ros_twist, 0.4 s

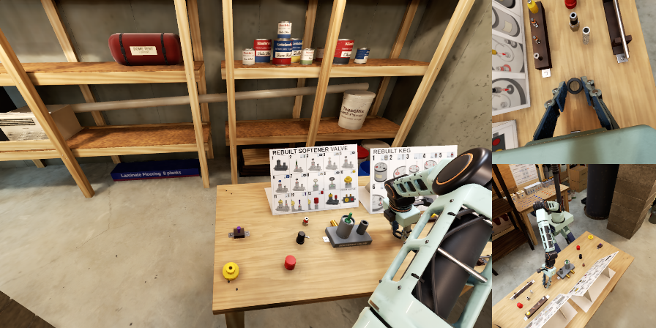R 457 -526 39, 5 -44 -89, -99 -10 0, 36. Base. Camera 9 127 696, 83 -7 -56, -8 -100 0

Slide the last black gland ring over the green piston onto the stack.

twist: {linear: {x: 0.007, y: 0.164, z: 0.142}, angular: {x: 0.01, y: 0.00, z: 0.18}}
gripper: {position: 0.001}
cmd_vel: {linear: {x: 0.000, y: 0.000}, angular: {z: 0.000}}
